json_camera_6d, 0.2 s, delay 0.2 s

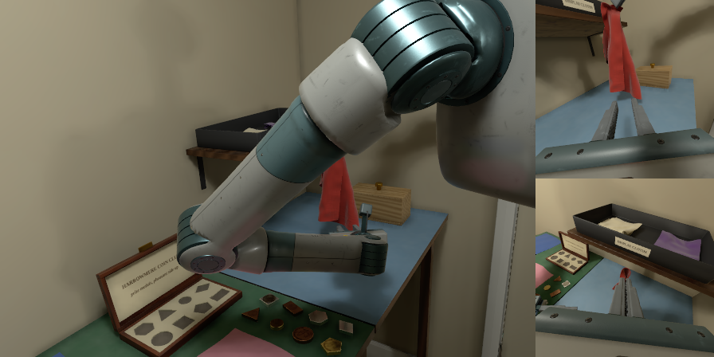R 220 -132 1150, -74 56 38, 24 -30 92, 2. L 216 140 1053, 4 -6 100, 100 -7 -4, 31. Base. Camera 589, -8 -95 -30
{"right": {"position": [0.220, -0.132, 1.150], "rotation": [-0.627, -0.774, -0.089, 0.243, -0.304, 0.921], "gripper": 0.002}, "left": {"position": [0.216, 0.140, 1.053], "rotation": [-0.068, -0.996, -0.059, 0.997, -0.066, -0.041], "gripper": 0.031}, "base": [0.000, 0.000, 0.000]}

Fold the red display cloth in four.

{"right": {"position": [0.217, -0.167, 1.139], "rotation": [-0.627, -0.774, -0.090, 0.242, -0.303, 0.922], "gripper": 0.000}, "left": {"position": [0.214, 0.106, 1.043], "rotation": [-0.068, -0.996, -0.059, 0.997, -0.066, -0.041], "gripper": 0.031}, "base": [0.000, 0.000, 0.000]}
